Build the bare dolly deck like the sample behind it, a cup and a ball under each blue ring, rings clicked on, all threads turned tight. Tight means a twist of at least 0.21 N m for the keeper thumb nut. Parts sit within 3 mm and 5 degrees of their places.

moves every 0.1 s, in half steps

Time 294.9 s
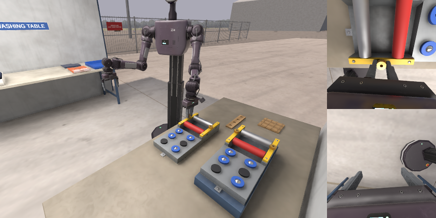C528 R389616559500600500570500572110e448582624 L544637475500600500416500446025e565577563

L501504503500610500500
L502504501500610500500
L502504501500612500500e514482469
L502504501500612500500
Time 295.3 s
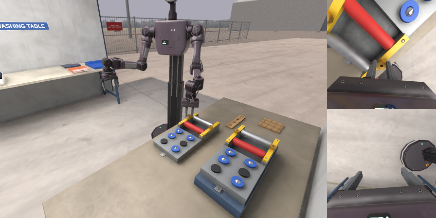C528 R389616559500600500570500572110e448582624 L544637475500600500403500525025e567575559

L502504501500610500500
L502504501499610502500
L502504501499612502500
L502504501499610502500
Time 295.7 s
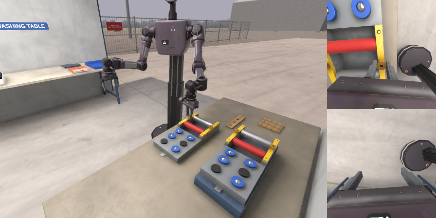C528 R389616559500600500570500572110e448582624 L544637476500600500444500583025e571571553

L502504501499610502500
L502504501497610501500
L503504499498612499500
L504502500500604500500
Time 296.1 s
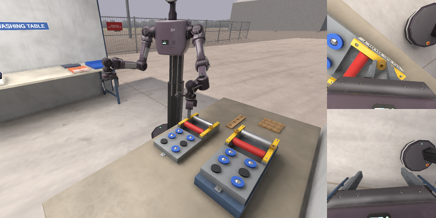C528 R389616559500600500570500572110e448582624 L544637476500600500534500594025e576565547

L504496500499564502500
L503492497500524500500
hold
hold
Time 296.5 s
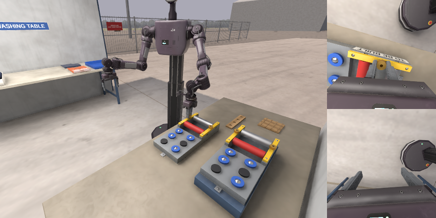C528 R389616559500600500570500572110e448582624 L544637476500600501559499581025e577563545

hold
hold
L503498499497548501500
L502502501497596501500
L502504501498614499500
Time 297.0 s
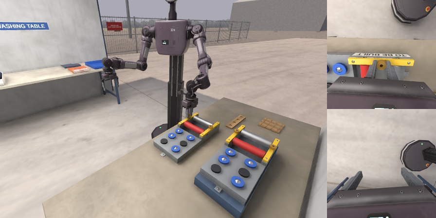C528 R389616559500600500570500572110e448582624 L544637476500600500583500555025e579561543

L502504501498608499500
L500504500499568502500
L500504500499526502500
hold
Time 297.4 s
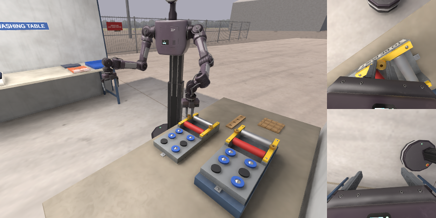C528 R389616559500600500569500572110e448582624 L544637476500600500600500507025e581558541

hold
L502498501500500500500
hold
hold
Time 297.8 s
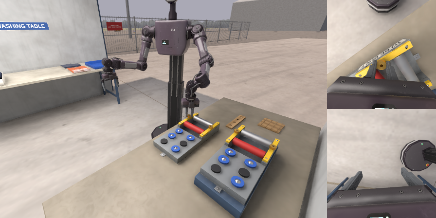C528 R389616559500600500570500572110e448582624 L544637476500600501600500506025e581559541

hold
L501498503
hold
hold
hold
L501498503500500500511
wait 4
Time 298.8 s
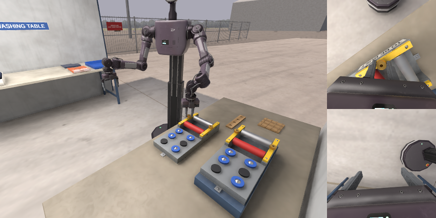C528 R389616559500600500570500572110e448582624 L544637476500600501600500506029e581559541

hold
hold
L499500502497470501500
L499502502497426501500
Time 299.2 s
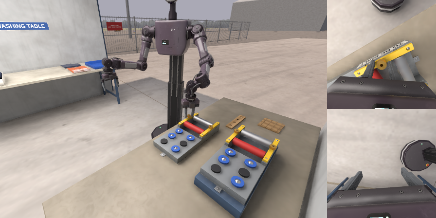C528 R389616559500600500570500572110e448582624 L544637476500600500599500515036e581559542

L499502502500400500500
L499500502500392500500
L501500503500390500500
L503498503500390500500e480520518
